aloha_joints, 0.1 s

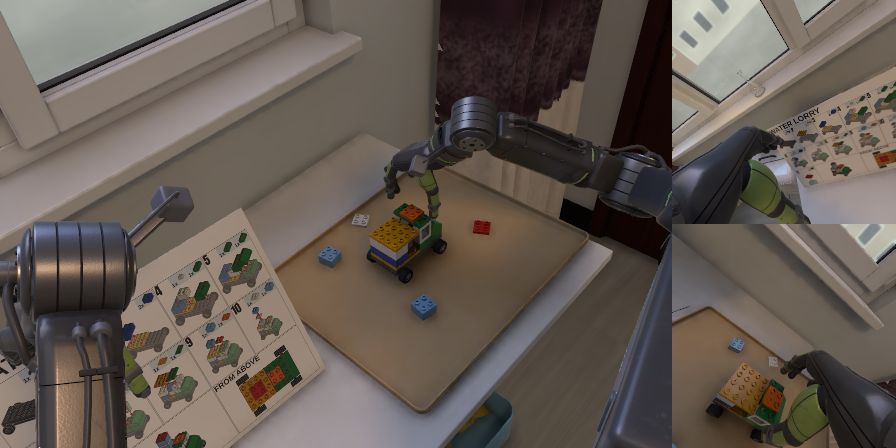R joints 30 50 -18 116 37 -93 41, 490 -333 138, 0 0 -100, 97 -23 0, 77, tips 15 1 125, 24 92 126, 6 94 125, -10 40 66, -22 39 60. L joints 95 48 -59 97 70 -98 42, 533 249 365, 0 0 -100, -100 0 0, 96, tips 15 12 123, 21 -106 124, 4 -106 125, -13 -107 122, -28 -104 102. Torso joints 371. Base. Camera 116 385 835, 45 -59 -67, -84 -53 -9
[1.654, 0.843, -1.036, 1.697, 1.220, -1.704, 0.732, 1.00, 0.015, 0.012, 0.123, 0.021, -0.106, 0.124, 0.004, -0.106, 0.125, -0.013, -0.107, 0.122, -0.028, -0.104, 0.102, 0.525, 0.875, -0.309, 2.018, 0.642, -1.616, 0.717, 0.80, 0.015, 0.001, 0.125, 0.024, 0.092, 0.126, 0.006, 0.094, 0.125, -0.010, 0.040, 0.066, -0.022, 0.039, 0.060, 0.371, 0.000, 0.000, 0.000]

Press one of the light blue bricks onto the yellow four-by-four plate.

[1.654, 0.843, -1.036, 1.697, 1.220, -1.704, 0.732, 1.00, 0.015, 0.012, 0.123, 0.021, -0.106, 0.124, 0.004, -0.106, 0.125, -0.013, -0.107, 0.122, -0.028, -0.104, 0.102, 0.512, 0.835, -0.349, 2.127, 0.579, -1.708, 0.823, 0.63, 0.015, 0.013, 0.125, 0.024, 0.085, 0.125, 0.006, 0.082, 0.125, -0.010, 0.040, 0.066, -0.021, 0.039, 0.059, 0.371, 0.000, 0.000, 0.000]
